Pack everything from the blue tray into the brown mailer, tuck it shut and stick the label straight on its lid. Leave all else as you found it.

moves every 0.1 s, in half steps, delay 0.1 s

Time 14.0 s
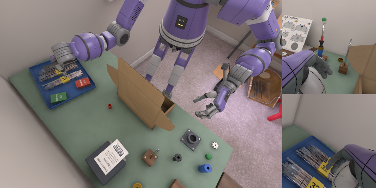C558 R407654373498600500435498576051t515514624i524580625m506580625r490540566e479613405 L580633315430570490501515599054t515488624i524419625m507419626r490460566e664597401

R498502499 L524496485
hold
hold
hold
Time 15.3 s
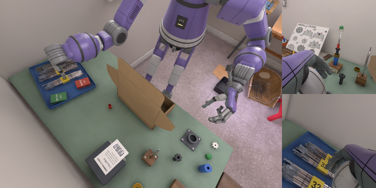C558 R407658373500600500438500578051t515514624i524580625m506580625r490540566e478612404 L588631310435571474485522596054t515488624i524419625m507419626r490460566e658604409

R496548498
R501542498
R501536498
R500522500
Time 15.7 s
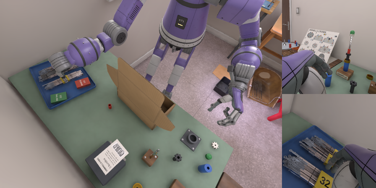C558 R406667372500600501436500577051t515514624i524580625m506580625r490540566e478611404 L591630308437571467478524595054t515488624i524419625m507419626r490460566e656605410

L500500500
R500502500500498500500
Ri500501500m500501500
hold
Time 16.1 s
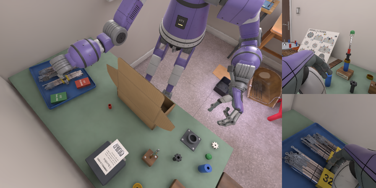C558 R406669372500600500436500577051t515513624i523580625m506580625r490540566e477611404 L591630308437571467478524595054t515488624i524419625m507419626r490460566e656605410

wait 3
L499500497
hold
hold
Ri501501500
hold
Rt500506500i500495500m500495500
Rt500511500i500488500m500489500
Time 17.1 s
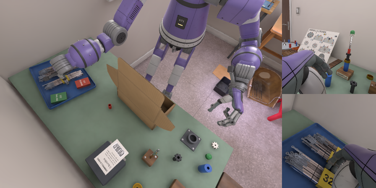C558 R406669372500600500436500577052t515513624i524581625m506580625r490540566e478611404 L591630307437571467478524595054t515488624i524419625m507419626r490460566e656606410

Rt500512500i500488500m500488500
Rt500511500i500488500m500488500
Rt500502500i499499500m500500499
Rt501509498i499498499m500499498r500500498
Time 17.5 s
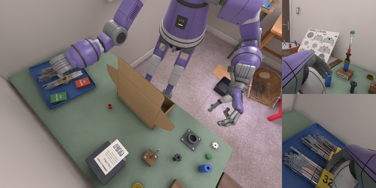C558 R406669372500600500436500577036t515519625i524570626m506570626r490540566e477611404 L591630307437571467478524595054t515488624i524419625m507419626r490460566e656606410

R502504501t501516496i499495498m500496498r500500497
Rt502516496i499493498m500494498r500500497
Rt501516497i499490498m500491498r500500497
Rr500500497
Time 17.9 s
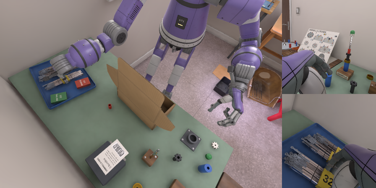C558 R406669372500600500436500577035t515521624i524572625m507571625r490540562e478612404 L591630307437571467478524595054t515488624i524419625m507419626r490460566e656606410

Rr500500497
Rm499492498r500501497
hold
Rr500501497
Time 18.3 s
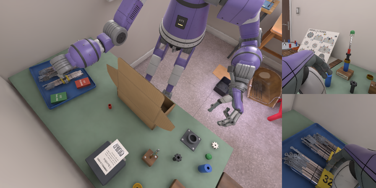C558 R406669372500600500436500577035t515521624i524571625m506571625r490541559e478612404 L591630307437571467478524595054t515488624i524419625m507419626r490460566e656606410

hold
hold
R500502500500500500500r500501499e494502508
Re481500519
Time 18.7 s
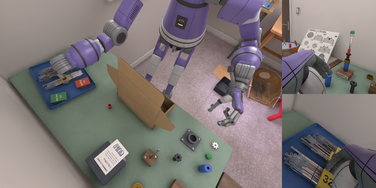C558 R406669372500600500436500577035t515521624i524571625m506571625r490542556e477612404 L591630307437571467478524595054t515488624i524419625m507419626r490460566e656606410

Re473496526
Re470492527 L500498500
Re468490526
Re469488524
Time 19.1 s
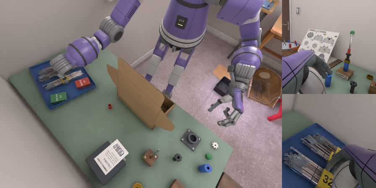C558 R406669372500600500436500577035t515521624i524571625m506571625r490543556e471610410 L591630307437571467478524595054t515488624i524419625m507419626r490460566e656605410

Re468486522
Re469482520
R502484501e473486524
R505450503500498500500e478494529
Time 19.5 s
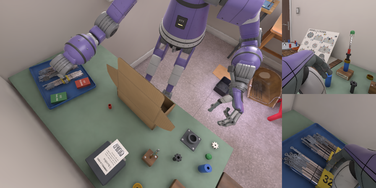C558 R406668372500600500436500577035t515520624i524571625m506570625r490543556e465608414 L591630307437571467478524595054t515488624i524419625m507419626r490460566e656605410

R516428508499490506500e490510553
R541430522496480516500e500526586
R562446533495470522500
R581458543494460528500
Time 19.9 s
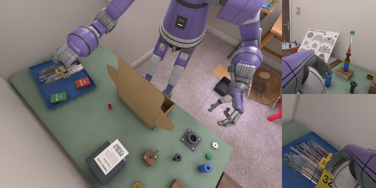C558 R413655376491600497427495568035t515520624i524571625m506570625r490543556e464612430 L591630307437571467478524595054t515488624i524419625m507419626r490460566e656606410

R597466551494452533500
R610472558494446537500t502517496i499492498m500493498r500501500
R610472558494446537500e509474641
R608474557492446536500e503456626
